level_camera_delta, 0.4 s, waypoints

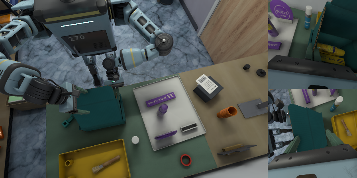R -242 604 181, 39 91 9, 22 1 -98, 90. L -120 781 254, 17 57 -80, -98 -1 -21, 2. Base. Camera 940, -3 93 37, 100 3 0

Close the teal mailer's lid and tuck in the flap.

R495555518 L500499500499500500498
